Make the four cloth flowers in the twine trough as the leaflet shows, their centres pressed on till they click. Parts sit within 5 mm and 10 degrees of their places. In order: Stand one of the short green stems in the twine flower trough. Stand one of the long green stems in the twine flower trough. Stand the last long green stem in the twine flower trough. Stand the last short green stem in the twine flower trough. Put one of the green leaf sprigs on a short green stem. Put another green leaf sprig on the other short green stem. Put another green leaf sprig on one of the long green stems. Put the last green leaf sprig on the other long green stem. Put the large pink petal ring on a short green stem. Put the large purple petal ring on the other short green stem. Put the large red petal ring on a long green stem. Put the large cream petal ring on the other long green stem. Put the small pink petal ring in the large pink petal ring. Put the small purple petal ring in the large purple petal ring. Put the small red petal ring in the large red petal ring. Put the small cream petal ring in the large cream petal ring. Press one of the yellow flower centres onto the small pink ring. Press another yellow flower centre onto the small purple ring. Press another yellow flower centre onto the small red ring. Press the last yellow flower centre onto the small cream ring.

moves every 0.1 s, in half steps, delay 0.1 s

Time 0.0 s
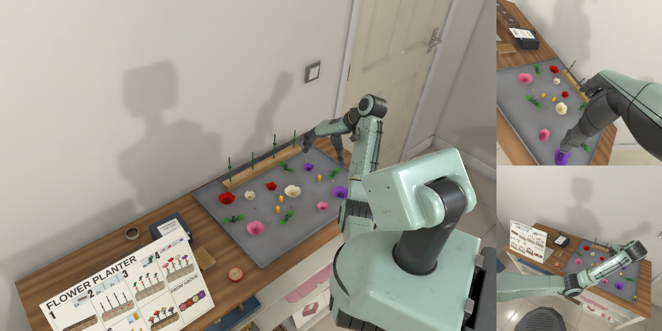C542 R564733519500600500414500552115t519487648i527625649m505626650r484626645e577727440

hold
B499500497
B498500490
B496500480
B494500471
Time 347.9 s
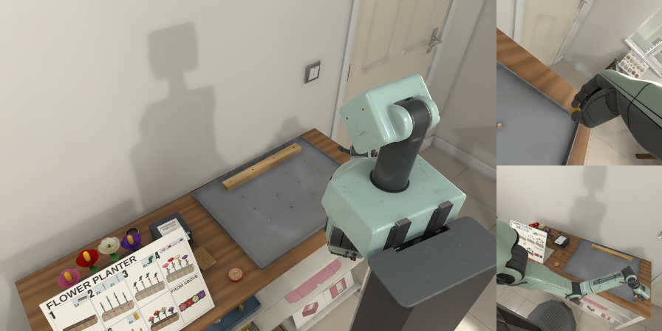C542 R621786548504600504575494565007t520543649i531569651m509570650r487549574e574758444

hold
hold
R489498496
R474496488500498500500
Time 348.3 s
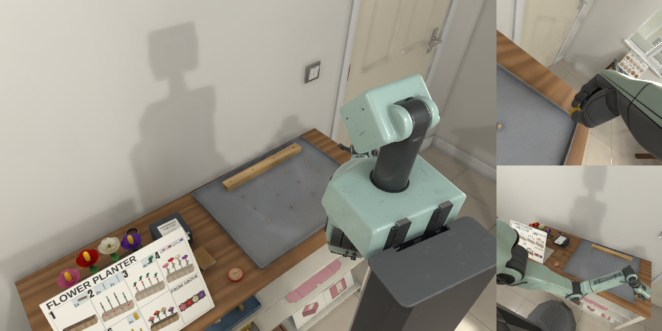C542 R620785547504600504575494565007t520543649i531569651m509570650r487549574e574758444

R454492480500494500500
R433488468500492500500
R411488458500488500500
R394488451500484500500
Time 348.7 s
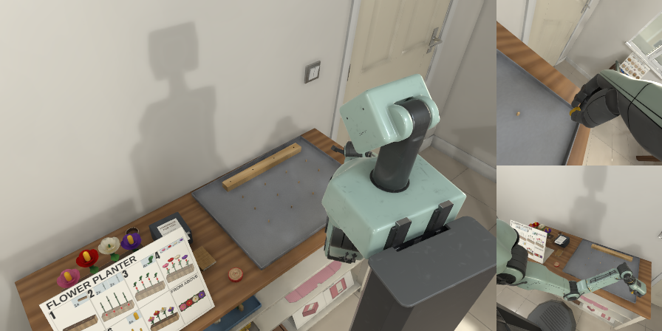C542 R611784543504600504573494568007t520543649i531569651m509570650r487549574e570761440

R387488448500480500500
R386490447500478500500
R386490447497476501500
R386490447497474501500
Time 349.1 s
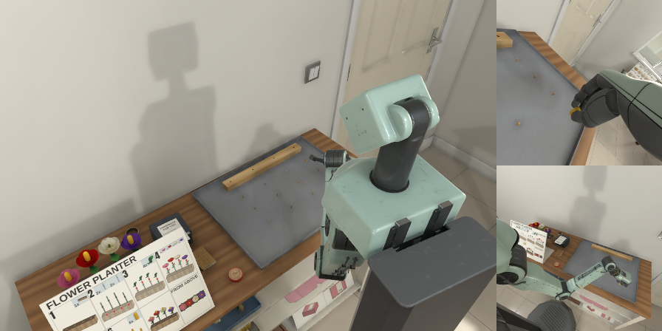C542 R587781532504600506562492578007t520543649i531569651m509570650r487549574e561768427

R386490447499470502500
R386488447499470502500
R385486448499468502500
R385486448499466502500
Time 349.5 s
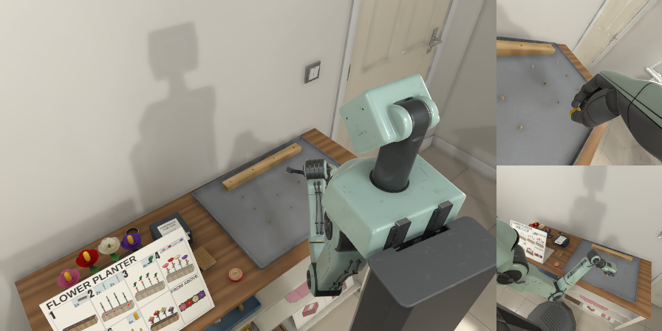C542 R562778520504600507545492589007t520543649i531569651m509570650r487549574e556771416

R385484448499464502500
R385480451499464502500
R385478451497462501500
R384476450497462501500
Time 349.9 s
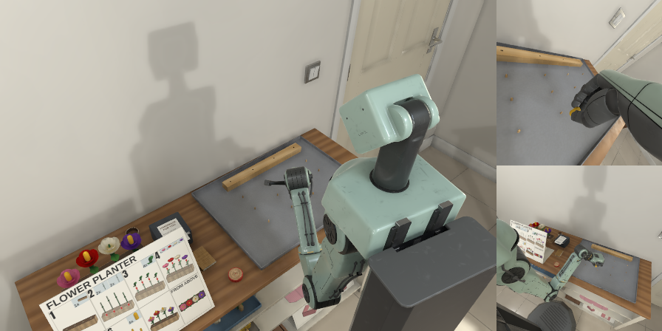C542 R537774509502600508520491598007t520543649i531569651m509570650r487549574e552773409

R384474450498462504500
R385472451498460504500
R387472452499460502500t501505498i499496498m499497498r500500499
R387470452499460502500
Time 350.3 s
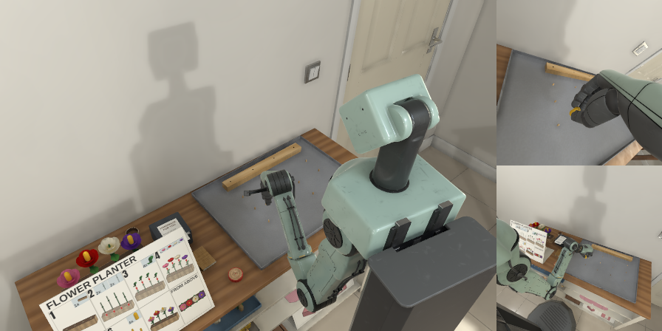C542 R509768497500600508488492599007t520543649i531569651m509570650r487549574e547772409

R385470451499460502500
R385470451499460502500
R385468451499460502500
R386468449499462502500m500499500
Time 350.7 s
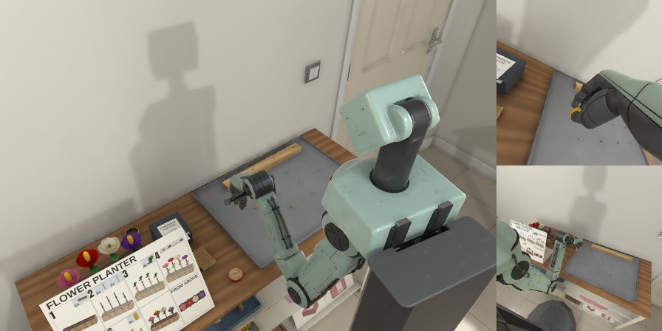C542 R484761486498600508460492591007t520543649i531569650m508569649r487549573e538770413

R386470449499462502500
R387470448499462502500
R387470448499464502500
R387470448499466502500
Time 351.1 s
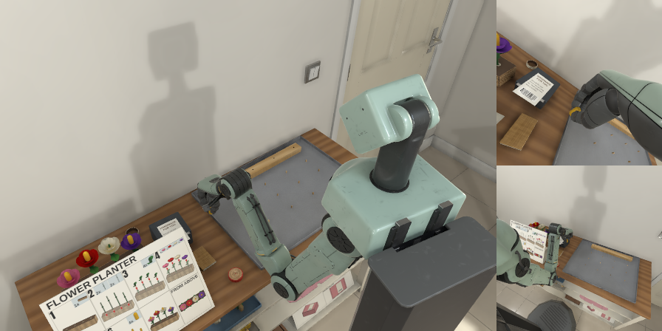C542 R459755475496600507436492576007t520543649i531569650m508569650r487549573e525766416

R387470448499468502500
R387472445501468503500
R387474445501470503500
R387476445499472502500
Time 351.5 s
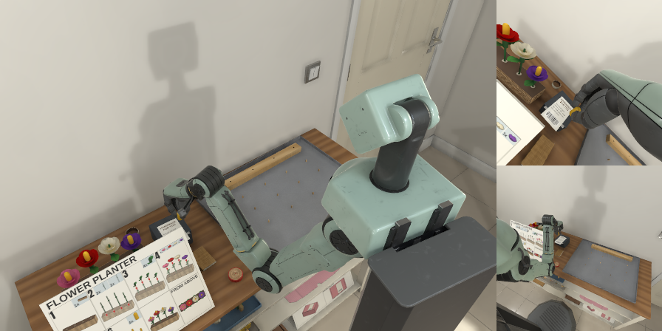C542 R435749463494600506420492559007t520543649i531569650m508569650r487549573e511759417

R387476445499474502500
R386478447501476503500
R386482447501480503500
R390486447499482502500
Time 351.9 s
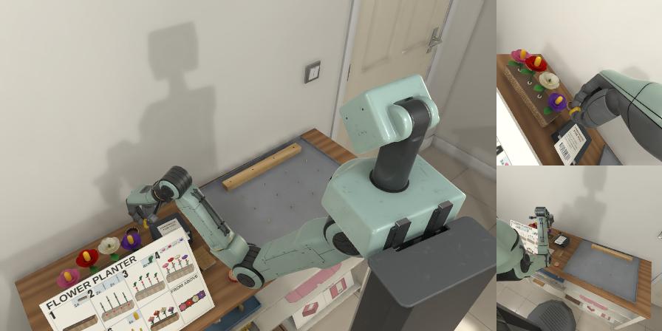C542 R413745452494600505411492544007t520543649i531569650m508569650r487549573e500753416

R404492454499486502500
R420496463501490503500
R445498475500494504500
R467498485500496504500t500505499
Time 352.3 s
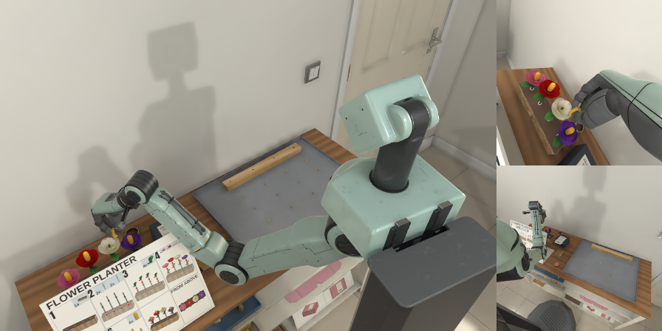C542 R392743442494600505406493535007t520543649i531569650m508569650r487549573e488744413

R485498494501498503500
hold
hold
hold
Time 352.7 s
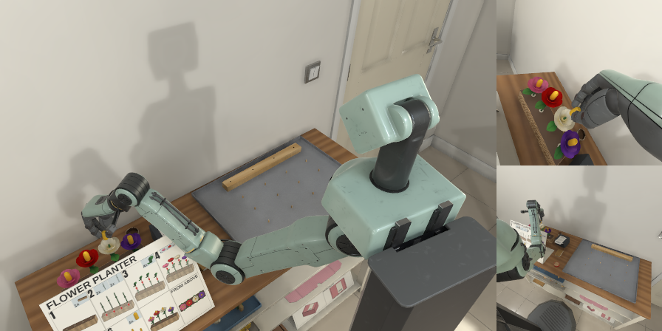C542 R388743440493600505406492533007t519543649i531569650m508569650r487549573e486742412

R500510500
R501520498501500498500
R501526498
R501526498
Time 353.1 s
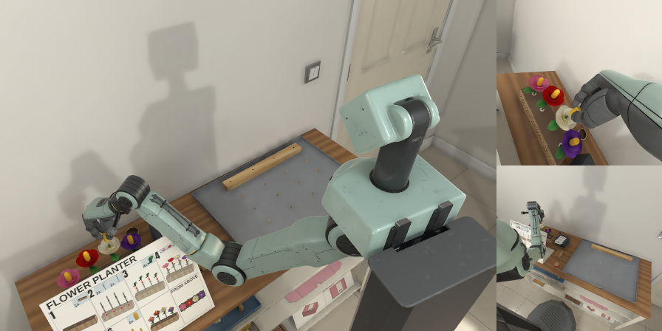C542 R388746440493600505406492533007t519543649i531569650m508569650r487549573e487743412

R500520500
R499514502
R498510504
R497510505
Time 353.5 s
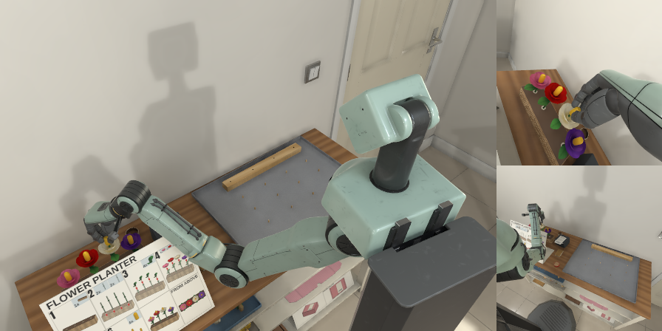C542 R388750440493600505406492533007t519543649i531569650m508569650r487549573e489745411

R498510504
R499508502
R499504502
hold
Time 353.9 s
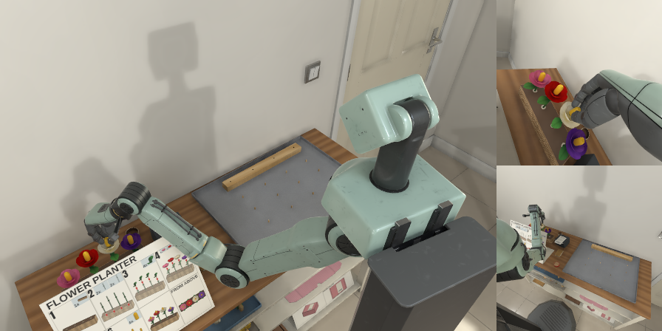C542 R387752441493600505406492533007t519543649i531569650m508569650r487549573e489745412

hold
R501504498t501508498i499495499m500498499
R500510496t502515495i498492497m500494497
R499516497t503523491i498487495m500490495r500501498
R498518499t503526490i497486495m500489495r500501497
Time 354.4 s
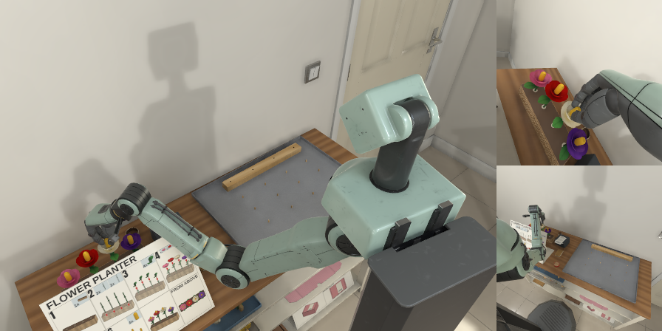C542 R387753440493600505406492533005t519544649i531569650m508569649r487549573e490746411

R500524500499500497500m499489495r500501497
R502528501t503524491i497486495r500501497
hold
Ri498487495r500501498
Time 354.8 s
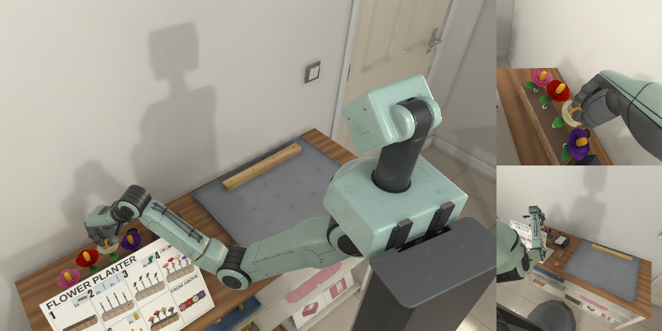C542 R387754440493600505406491533003t519546648i531568650m508568649r487551569e490746411

R500520500
R500512500
R499504502
R499496502
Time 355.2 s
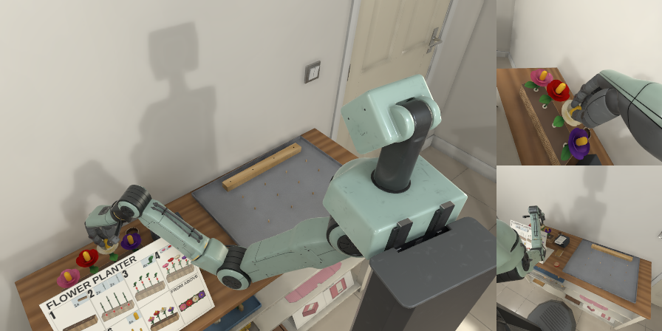C542 R387754440493600505406492533002t519547648i532567650m507569649r487552568e490746411

R500488500
R500482500
R500482500
R500486500
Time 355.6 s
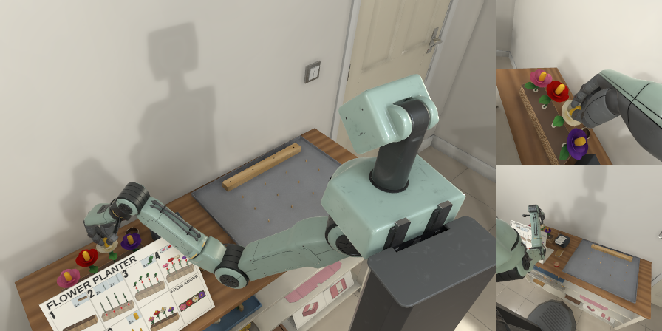C542 R387752440494600505406493533002t519547648i532567650m507569649r487552568e489745411

hold
R500498500
hold
hold
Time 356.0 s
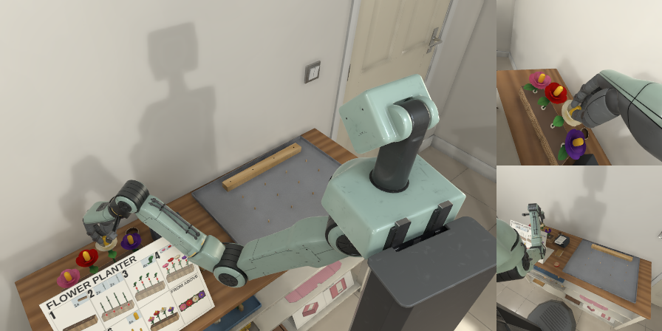C542 R387750440494600505406493533002t519547648i532567650m507569649r487552568e488744412

hold
R503504499500494496500t503520492i497489496m500490495
R504508497499490493500t502515495i497492497m500492497
R505512498499492493500t501511497i497494498m500494498
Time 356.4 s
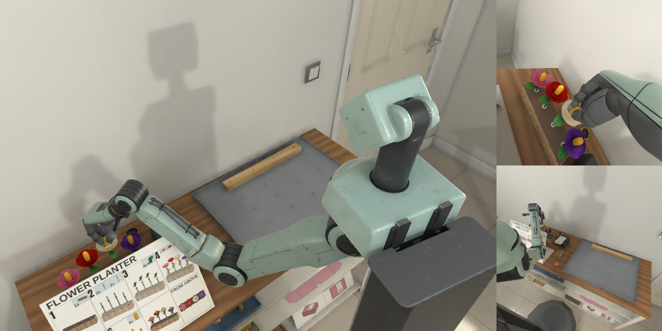C542 R388751440497600505404496529003t519546648i532568650m508569649r487552568e487744412

R505512498498494495500t501508497i498495498m500495498
R504510497499496497500t501507498m500497499
R503508499t500506499i499496499
Rt500505499m501498499r500499501
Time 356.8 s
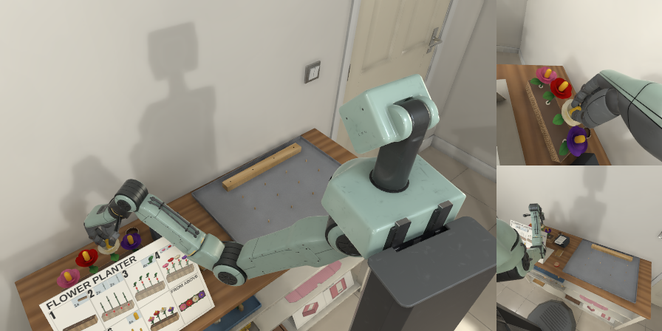C542 R389753440499600504404498526004t519545649i531568650m507569650r487552568e488744413

Rt500504499i499497499r500499502
Rm500498499r500499503
Rt500503499m500498499r500499503
Ri499497499r500499503
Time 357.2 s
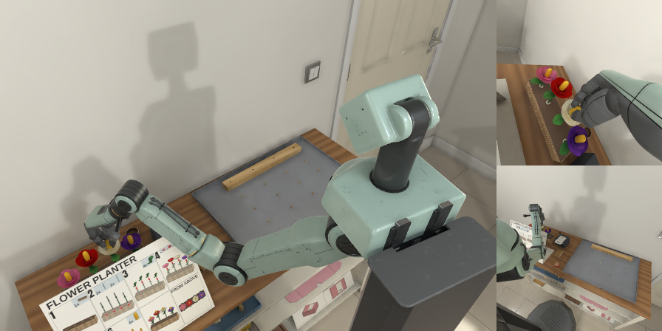C542 R389754440499600504404498526005t519545649i531569650m508569650r487550571e488744412

Rt500502500i499498500m500499500r500500501
Rt500501500i500499500m500499500r500501499
Rt500499500i500501500m500501500r500501498
hold
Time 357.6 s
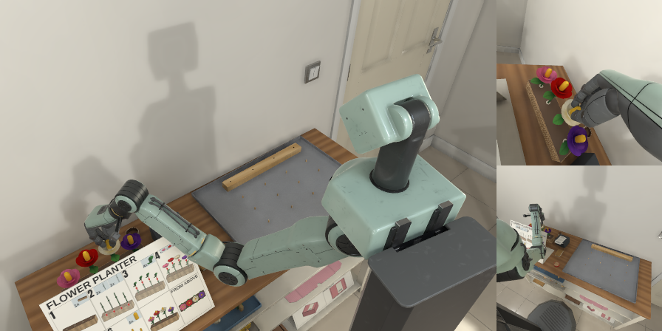C542 R389753440499600504404498526006t519544649i532569651m508570650r487551571e488744412

Rt500499500i500501500m500502500
Rt500498500i500501500
Rt500496500i499504500m500505500
Rt500494500i499506499m501507500r500499504
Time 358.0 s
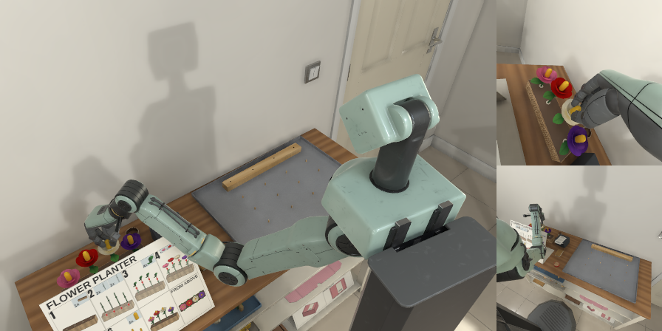C542 R389754440499600504404498526010t519542649i532571651m507571650r487551570e488744412

Rm501507500r500499506
Ri499502499m501505500r500498507
Ri498500499r500499505
R500496500i498498499r500499503
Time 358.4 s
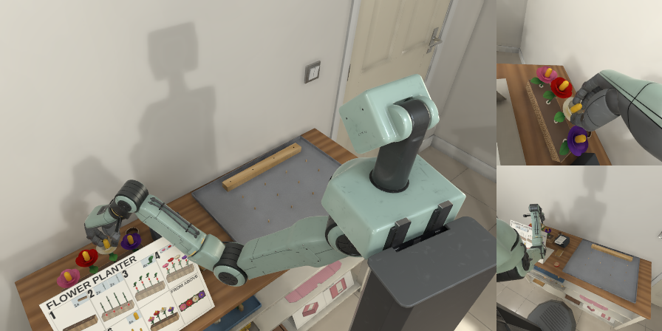C542 R389754440499600504404498526022t519537649i531578650m508579649r487549577e488744412

R500492500m500499501r500500502
R500490500i501498500m500497500
R500492500i501498501m500496500
Rm500497500
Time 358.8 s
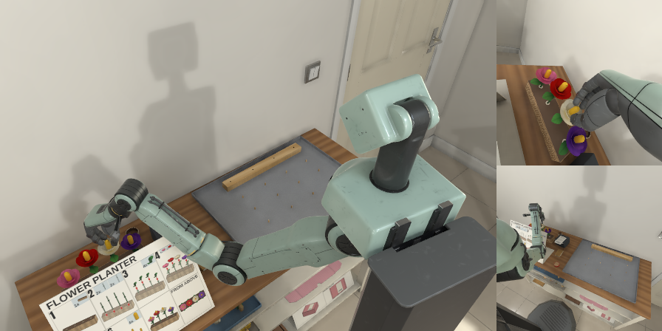C542 R389752440499600504404498526020t519537649i531575650m508577650r487549579e487743413

R500498500
hold
hold
R500488500t500498500i500502500m500502500
R500474500t500495500i500506500m500505500
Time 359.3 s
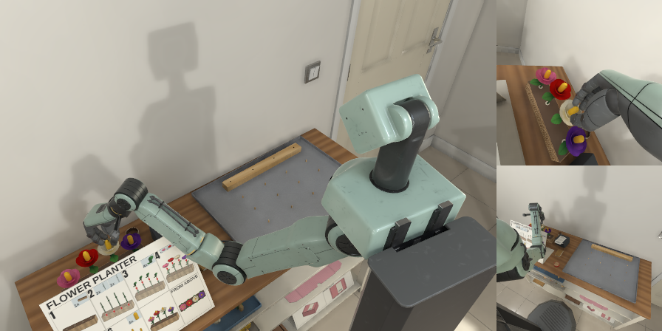C542 R389751440499600504404498526019t519537649i531575650m508576650r487549580e487743413

R487454502498500499500t500492500i500509500m500508500
R474438506496500498500t500490500i500511500m500510500
R463430509496500500500t500490500i500510500m500510500
R461436508494500499500
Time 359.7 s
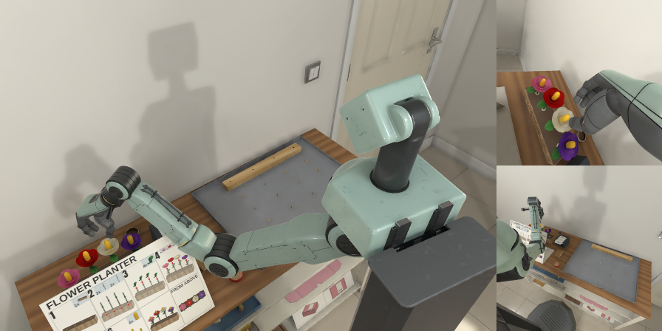C542 R385740440500600502404499526039t519528649i531585650m508585650r487549580e482737414

R469452506
R482470504
R493488501
R498496499
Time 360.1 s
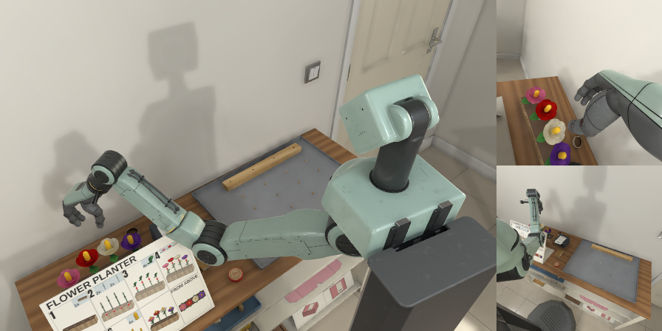C542 R379732442501600500404501526048t519523649i531590650m508590650r487549580e474726417

hold
hold
hold
hold
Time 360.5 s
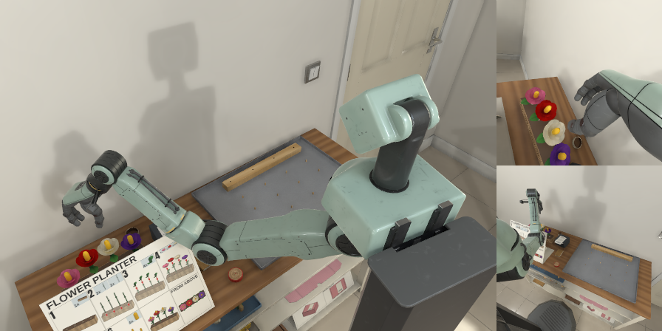C542 R379731441501600500404500526048t519523649i531590650m508590650r487549580e474726417

hold
hold
hold
hold
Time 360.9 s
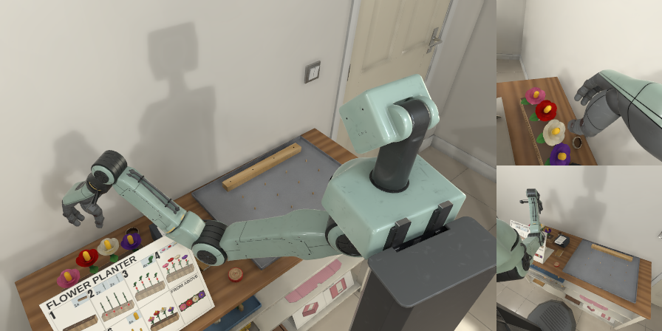C542 R379731441500600500404500526048t519523649i531590650m508590650r487549580e474726417

done
